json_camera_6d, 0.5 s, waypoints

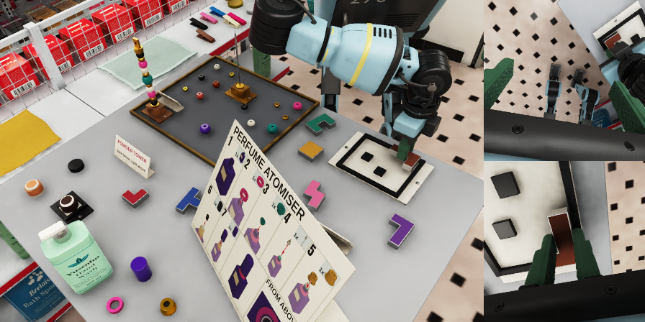R 370 -24 915, 7 68 73, 67 -58 47, 20. L 496 -189 712, 7 68 73, -100 1 8, 110. Base. Camera 710, -7 -68 -73
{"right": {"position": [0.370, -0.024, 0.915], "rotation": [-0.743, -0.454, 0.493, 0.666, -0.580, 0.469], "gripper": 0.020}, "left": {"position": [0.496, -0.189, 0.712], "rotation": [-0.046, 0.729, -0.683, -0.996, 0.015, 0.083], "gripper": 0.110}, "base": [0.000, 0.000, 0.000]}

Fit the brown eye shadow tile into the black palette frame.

{"right": {"position": [0.370, -0.017, 0.921], "rotation": [-0.742, -0.454, 0.493, 0.666, -0.580, 0.469], "gripper": 0.031}, "left": {"position": [0.496, -0.189, 0.712], "rotation": [-0.046, 0.729, -0.683, -0.996, 0.015, 0.083], "gripper": 0.110}, "base": [0.000, 0.000, 0.000]}
